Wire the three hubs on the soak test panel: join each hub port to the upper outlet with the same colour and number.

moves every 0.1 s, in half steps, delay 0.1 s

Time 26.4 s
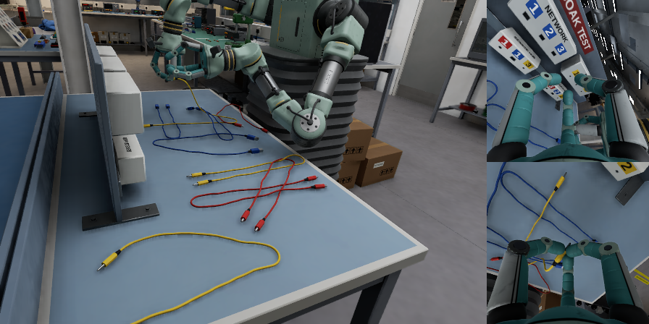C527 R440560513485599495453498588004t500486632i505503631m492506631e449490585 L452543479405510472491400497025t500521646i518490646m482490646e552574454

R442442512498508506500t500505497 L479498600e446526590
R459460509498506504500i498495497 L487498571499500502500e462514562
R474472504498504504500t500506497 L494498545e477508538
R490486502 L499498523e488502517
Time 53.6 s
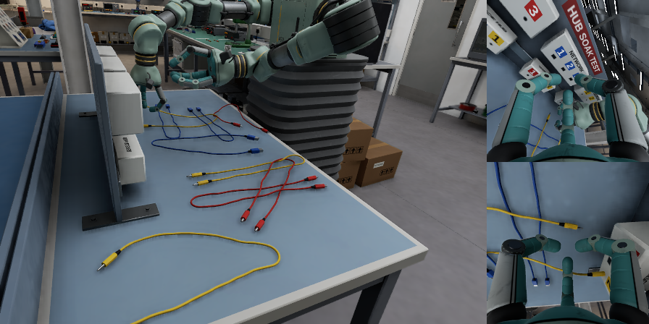C527 R427584493492600503401492513026t500479632i518510632m481510633e461508554 L460542452405511472490401497025t500521646i518490646m482490646e556506419

R492544468492492499500
R489546469
R494534484e587566420
R501516498e565542445
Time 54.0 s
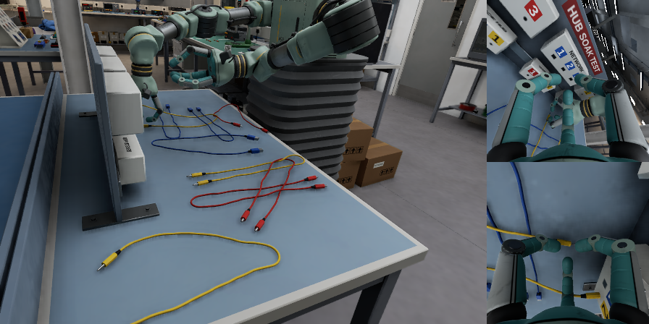C527 R425592487494600499401494509026t500479632i518510632m481510633e469516545 L460542452405511472490401497025t500521646i518490646m482490646e556506419

L502496505
R504496511
hold
hold
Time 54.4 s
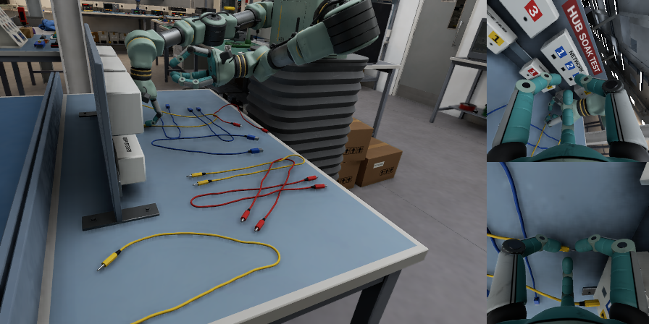C527 R425593486493600499401493509026t500479632i518510632m481510633e477522538 L460542452405510472490401497025t500521646i518490646m482490646e555506419

hold
hold
R506498507499500502500e477492523
R508502508498500504500e457484540
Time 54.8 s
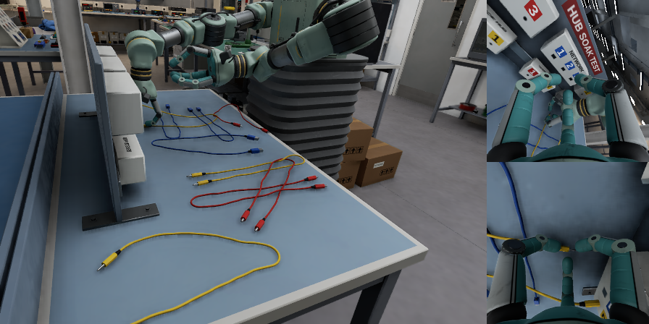C527 R425593486493600499401493509026t500479632i518510632m481510633e477522538 L460542452405511472490401497025t500521646i518490646m482490646e555506419

R508508512498500506500e450484550
R510508511497500507500e463492541
R509506508
R509504504498498506500
